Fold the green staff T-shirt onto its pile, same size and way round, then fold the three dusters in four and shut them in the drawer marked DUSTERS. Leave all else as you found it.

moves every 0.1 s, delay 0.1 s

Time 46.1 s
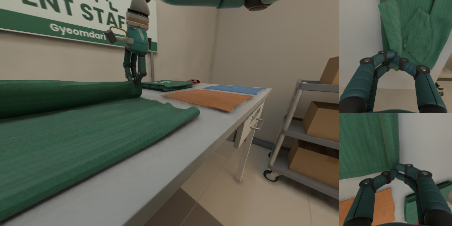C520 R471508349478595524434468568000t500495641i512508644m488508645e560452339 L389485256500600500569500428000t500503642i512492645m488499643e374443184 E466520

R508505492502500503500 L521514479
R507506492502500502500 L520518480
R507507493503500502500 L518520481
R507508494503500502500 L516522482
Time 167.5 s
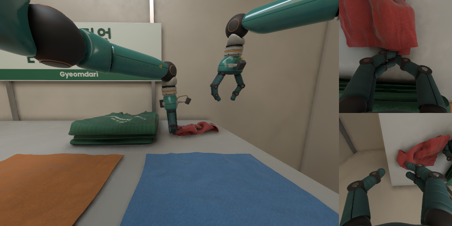C509 R558500365500598521400500500045t500468646i512531647m488531647e600454292 L505535363510599505501505400000t500505642i512495644m488495644e448474305 E500509

Li500516493m500514494
Lt500483490m500514493
Lm500514493
Li500515492
Lt500483490
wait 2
R499500500 L500498498
R497500500 L499495496
R495501501 L498491493
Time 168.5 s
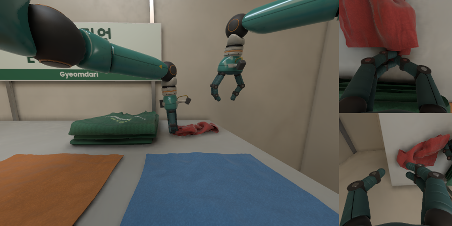C509 R558500365500598521400500500045t500468646i512531647m488531647e600454292 L505535362510599505501505400000t500504642i512495645m488496644e447473305 E500509

R494501501 L497489490t500483490i500516492
R492502502 L497487486
R489502503t500501500i500499500m500499500 L498487483
R487503503 L498488481499500501500
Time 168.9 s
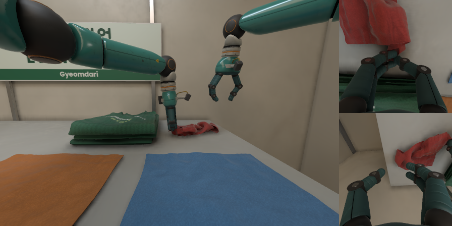C509 R554500365500598521400500500045t500468646i512531647m488531647e597454294 L504530357510599506501505400000t500504642i512496645m488496644e440471305 E500509

R486504504 L498489479499500502500m500514493
R485506504501500501500t500504499i500496499m500496499 L499490478
R484507504t500502500i500498500m500498500 L500492477499500501500
R484507504501500500500t500504499i500497499m500497499 L499493477498500501500
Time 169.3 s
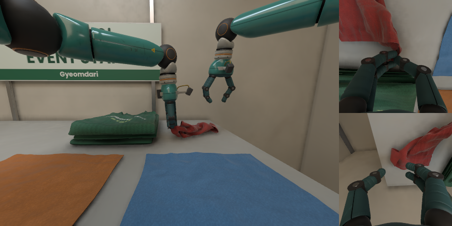C509 R548502367499598522400500500041t500471645i512528646m488529646e593455296 L503525348508600505501505400000t500504642i512496645m488497644e435468305 E500509

R483507505t500499500i500501500m500501500 L499493477498500502500
R482508505t500503500i500497500m500497500 L499494477
R482508504501500500500t500499500i500501500m500501500 L499495477499500501500
R482509503t500503500i500498500m500498500 L498496477498500501500
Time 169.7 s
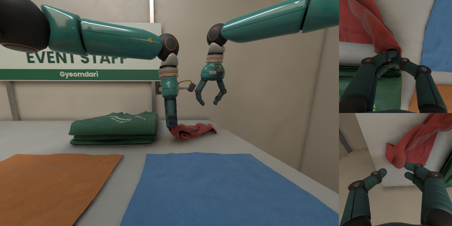C509 R541506369500597522400500500037t500473645i512527646m488527646e587457299 L502523338506600503501503400000t500504642i512496645m488497644e431466304 E500509

R481510503501500500500t500500501 L498496478498500502500
R483509503501500500500t500503500i500497500m500497500 L498497481498500502500
R486508503t500508498i500494499m500494499e490501503 L499497483
R490506502t500499500i500500501m500500501 L499498487499500501500e496497499
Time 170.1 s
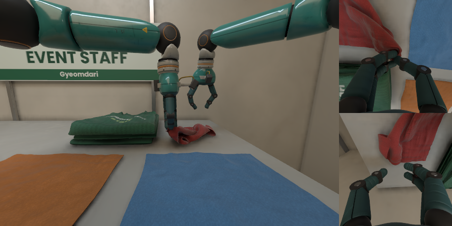C509 R533509370500597524400500500034t500474645i512525646m488525646e582459301 L501521329504600501501501400000t500504642i512496645m488497644e429465304 E500509

R492503501 L499499492499500501500e498495499
L500500496
R499502500m500501500
L500500500
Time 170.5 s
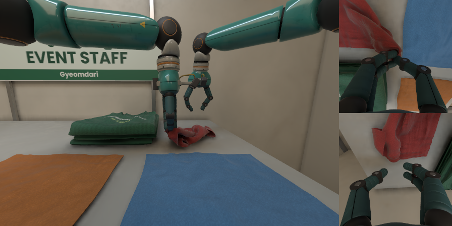C509 R530511371500597524400500500035t500473645i512525647m488525647e580459301 L501521326503600500501500400000t500504642i512496645m488497644e428464304 E500509

hold
hold
hold
R495501500
R490502501t500501500
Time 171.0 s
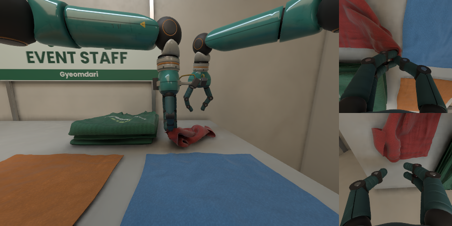C509 R530511371500597524400500500035t500473645i512525647m488526647e580459301 L501521326503600500501500400000t500504642i512496645m488497644e428464304 E500509

R484503501499500501500
R480505502498500501500
R477508502497500502500
R475510501497499502500
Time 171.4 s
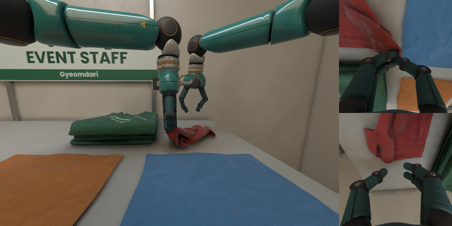C509 R523513372498598522400499500035t500474645i512525647m488526647e572461303 L501521326503600500501500400000t500504642i512496645m488497644e428464304 E500509

R476512501497499501500
R478513502497500501500
R482514502497500502500
R486515501497500502500
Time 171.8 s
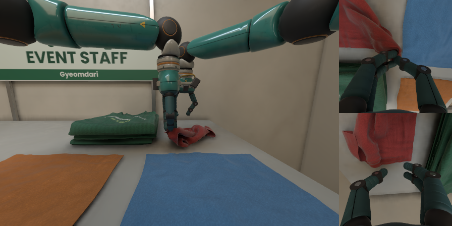C509 R513518372496598517400496499034t500474645i512525647m488526647e562464305 L501521326503600500501500400000t500504642i512496645m488497644e428464304 E500509

R490517501497500502500
R493517501498499502500
R496518501
R498518500499500501500
